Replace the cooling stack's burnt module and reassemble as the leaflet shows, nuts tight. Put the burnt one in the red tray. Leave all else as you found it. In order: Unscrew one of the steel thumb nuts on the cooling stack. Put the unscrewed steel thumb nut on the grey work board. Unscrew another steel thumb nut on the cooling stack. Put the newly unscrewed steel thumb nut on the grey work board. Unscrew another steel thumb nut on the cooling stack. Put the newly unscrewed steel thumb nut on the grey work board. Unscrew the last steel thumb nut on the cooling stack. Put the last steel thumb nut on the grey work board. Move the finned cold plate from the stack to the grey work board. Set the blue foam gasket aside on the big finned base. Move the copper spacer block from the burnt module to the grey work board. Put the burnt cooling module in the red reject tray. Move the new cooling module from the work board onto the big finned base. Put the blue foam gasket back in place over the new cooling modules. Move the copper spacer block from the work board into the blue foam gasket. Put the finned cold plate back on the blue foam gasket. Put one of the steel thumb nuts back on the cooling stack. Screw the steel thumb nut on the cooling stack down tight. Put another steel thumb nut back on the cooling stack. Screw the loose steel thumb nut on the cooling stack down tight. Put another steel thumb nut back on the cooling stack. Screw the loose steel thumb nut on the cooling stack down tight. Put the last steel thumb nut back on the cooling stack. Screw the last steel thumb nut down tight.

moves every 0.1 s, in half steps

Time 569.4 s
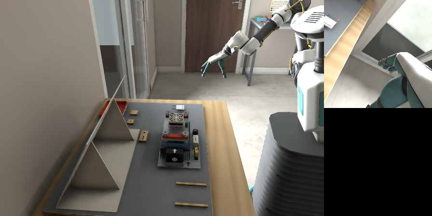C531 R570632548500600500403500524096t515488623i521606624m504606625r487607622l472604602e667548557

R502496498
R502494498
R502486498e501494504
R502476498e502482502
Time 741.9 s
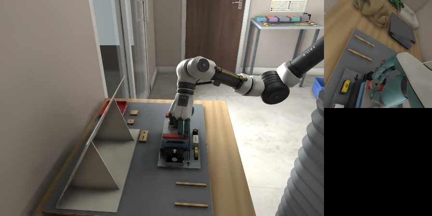C531 R520629417501600500462501407020t516528624i523564625m506564625r490540558l478540552e602600441

R504496497500596502500i499500500
R504496497500596502500i499500500m500501500r500500502l501500501
R502496498500596500500
R502498498500598500500i501501500m500501500l501499502
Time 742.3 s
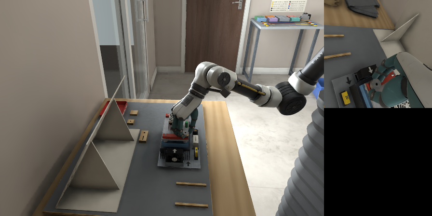C531 R520629417501600500412500452022t516528625i523564625m506565625r490540559l479540553e614607433

R500498498502598502500r500499503l500498503
R502498498504598499500r500500502l500498503
R502496498502598500500r500500502l500500502
R502498498502598500500t499500500i500501500r500500502l501500502
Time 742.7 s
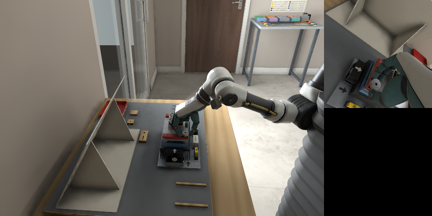C531 R520629417500600499402501521022t516528625i524565625m506566625r490540562l479538556e618609413

R502498498504596499500
R501496496504572499500r500500502l500500502
R501496496502534500500r500500502
R502498498502510500500
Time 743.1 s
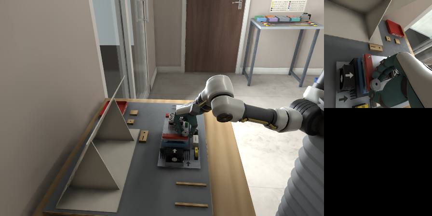C531 R520629417500600500423500564023t515528625i524566625m506566625r490540564l479538558e615606403

Rr500500502l500501501
hold
Rt500502500m500499500
R502496498500498500500t500506500i500497500m500495500
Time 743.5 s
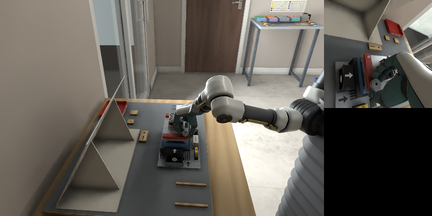C531 R520629417500600500424500565023t515528625i524566625m506566625r490540566l478539559e615606403

R502496500500496500500
R502498500500496500500t500502500i500497501m500495500
R502498500500496500500t500500499i500496501m500501500
R502498500500468500500t500503499i500498500m500499499
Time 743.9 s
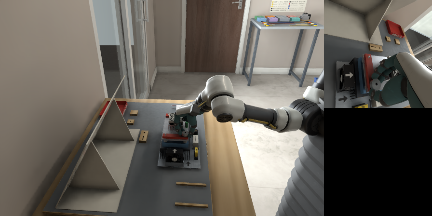C531 R520629417500600500423500563018t515530625i524563626m507562626r490540566l479539559e615606403

R502498498500424500500t501509498m500497499r500500499
R502498500500396500500t501514497i499497498m500494498r500500497l501500497
R502496500498388500500t501517496i499495498m499492498
R500496498498390500500t500516495i499494498m499492497r500500497
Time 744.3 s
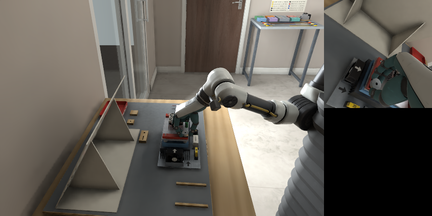C531 R520629417501600501401501514016t516532625i524563625m507562625r490540564l479539558e618609417

R500496498498390500500r500500497l501500498
R500496498498388500500r500500497l500500498
R499496496498386500500r500500497l500500498
R499496496498384500500r500500497l500500498
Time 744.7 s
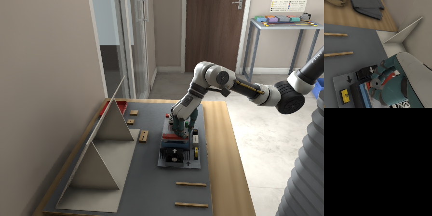C531 R520629417500600501420501439014t516533625i524562625m505561625r491540561l479539555e611605437

R501496496498384498500
R501494496498404498500t499515495r500501498l500501498
R501494496496448499500
R501494496498484500500
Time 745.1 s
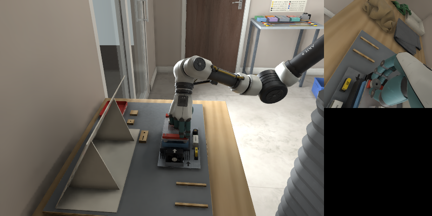C531 R520629417500600500483500402014t516532625i524562625m505561625r491540558l479540553e598597441

Rm501494497r499501499l500501499
hold
R502496498t499509498i499498499m500497499
R502496498500504500500t500501500i500499500m499499500r501499500l500499500
